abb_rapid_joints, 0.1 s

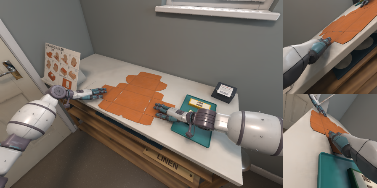R joints 72 66 -81 119 32 -29 39, 617 -191 838, 19 14 -97, 77 59 24, 37, tips 72 128 92, 38 178 118, 7 191 124. L joints 51 40 -22 80 78 -58 -45, 806 328 838, 17 -16 -97, -66 71 -23, 36, tips 72 -128 92, 38 -177 119, 6 -192 123. Torso joints 492. Base. Head -2 42. Camera 191 -3 1465, 75 -3 -67, -4 -100 0
T_ROB_R: MoveAbsJ [71.9,66.3,-80.7,119.1,32.0,-28.6,38.7], vmax, fine, tool0;
T_ROB_R: g_MoveTo 36.5;
T_ROB_R: Set_thumb [72.1,127.6,91.6];
T_ROB_R: Set_index [37.5,177.8,118.3];
T_ROB_R: Set_middle [7.5,191.4,123.7];
T_ROB_L: MoveAbsJ [51.2,40.3,-21.8,80.2,78.0,-58.2,-44.7], vmax, fine, tool0;
T_ROB_L: g_MoveTo 36.4;
T_ROB_L: Set_thumb [72.3,-127.8,91.8];
T_ROB_L: Set_index [37.8,-177.3,118.9];
T_ROB_L: Set_middle [6.3,-191.8,123.2];
Set_torso [492.0];
Set_base [0.0,0.0,0.0];
Set_head [-2.4,41.8];

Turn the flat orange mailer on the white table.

T_ROB_R: MoveAbsJ [79.8,66.5,-87.9,114.2,47.7,-22.6,23.9], vmax, fine, tool0;
T_ROB_R: g_MoveTo 34.1;
T_ROB_R: Set_thumb [71.6,127.9,91.8];
T_ROB_R: Set_index [37.1,177.3,119.5];
T_ROB_R: Set_middle [4.5,186.4,128.7];
T_ROB_L: MoveAbsJ [46.8,42.4,-20.9,86.8,74.1,-55.4,-36.6], vmax, fine, tool0;
T_ROB_L: g_MoveTo 33.9;
T_ROB_L: Set_thumb [72.4,-127.7,91.9];
T_ROB_L: Set_index [37.8,-177.3,119.9];
T_ROB_L: Set_middle [6.9,-186.5,129.0];
Set_base [0.0,0.1,0.0];
